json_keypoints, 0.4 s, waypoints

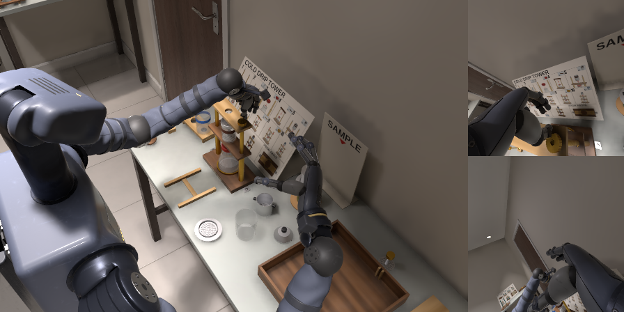R 470 -96 570, -24 97 -6, 87 24 43, 96, tips 15 -12 123, 21 106 124, 4 106 125, -13 107 122, -28 104 102. L 661 306 305, 0 0 -100, -84 -54 1, 26, tips 9 -30 122, 24 -71 125, 6 -71 125, -10 -41 67, -21 -39 60. Base. Camera 70 -591 1251, 35 59 -73, 86 -51 0
{"right": {"points": [498.1, -212.6, 576.7, 419.2, -109.9, 545.2, 520.3, -82.4, 594.9], "thumb": [14.9, -12.0, 123.1], "index": [21.1, 105.7, 124.2], "middle": [3.9, 106.3, 125.3], "ring": [-12.5, 106.7, 121.6], "little": [-28.1, 104.4, 102.2]}, "left": {"points": [661.8, 306.7, 425.5, 641.8, 293.5, 305.6, 680.9, 318.6, 305.4], "thumb": [9.4, -29.8, 122.4], "index": [23.8, -71.1, 124.8], "middle": [6.5, -71.2, 124.9], "ring": [-9.6, -40.5, 66.5], "little": [-21.2, -39.0, 59.6]}, "base": [0.0, 0.0, 0.000]}

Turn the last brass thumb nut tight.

{"right": {"points": [497.7, -214.3, 576.6, 418.7, -111.7, 545.1, 519.9, -84.2, 594.9]}, "left": {"points": [642.3, 284.0, 425.3, 620.0, 269.4, 305.4, 663.9, 297.6, 305.1], "thumb": [19.4, -23.2, 124.8], "index": [23.8, -71.2, 124.8], "middle": [6.4, -70.8, 124.8], "ring": [-9.6, -40.6, 66.5], "little": [-21.1, -39.0, 59.0]}, "base": [0.1, 0.0, -0.001]}
